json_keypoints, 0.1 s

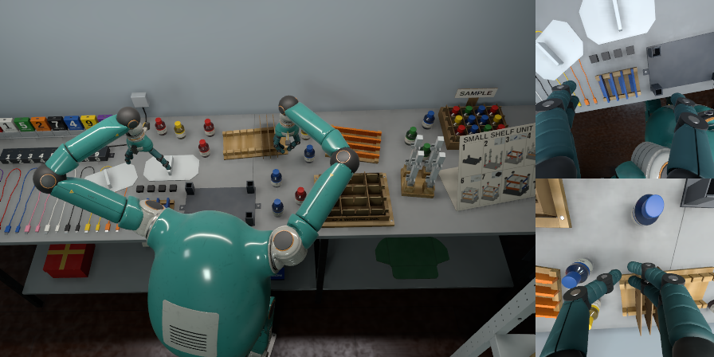R 566 -106 118, -3 6 -100, -32 94 6, 8, tips 0 -13 145, 12 12 146, -12 12 147. L 294 326 248, 0 0 -100, 0 -100 0, 126, tips 0 75 145, 12 -74 147, -12 -74 147. Base. Camera -523 -407 1551, 54 19 -82, 26 -96 -5
{"right": {"points": [569.3, -112.7, 238.1, 570.2, -119.1, 117.5, 561.1, -92.7, 119.3], "thumb": [0.0, -13.2, 145.5], "index": [11.5, 11.8, 146.4], "middle": [-11.5, 12.1, 147.0]}, "left": {"points": [294.3, 326.2, 368.1, 294.3, 253.4, 248.0, 294.3, 399.5, 248.3], "thumb": [0.0, 75.1, 145.5], "index": [11.5, -74.1, 146.5], "middle": [-11.5, -74.1, 146.5]}, "base": [0.0, 0.0, 0.000]}

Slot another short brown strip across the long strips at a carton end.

{"right": {"points": [588.8, -63.9, 237.9, 590.6, -70.3, 117.3, 581.4, -44.0, 119.0], "thumb": [0.0, -12.9, 145.6], "index": [11.5, 11.9, 146.4], "middle": [-11.5, 11.5, 147.0]}, "left": {"points": [294.2, 326.4, 368.5, 294.2, 253.4, 248.5, 294.3, 399.5, 248.6]}, "base": [0.0, -0.1, 0.000]}
